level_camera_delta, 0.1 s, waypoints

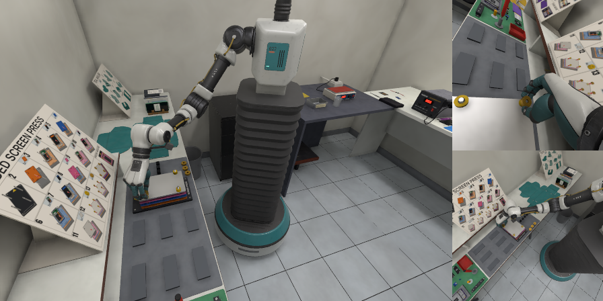R -290 616 547, 0 100 -1, -16 -1 -99, 16, tips 10 32 123, 26 61 125, 7 64 126, -10 41 57, -22 41 52. Base. Camera 702, 2 60 80, 100 -3 0

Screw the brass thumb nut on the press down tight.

R501500500501559500485t512524491i496488495m498482492r500502499l500500499 B500500500
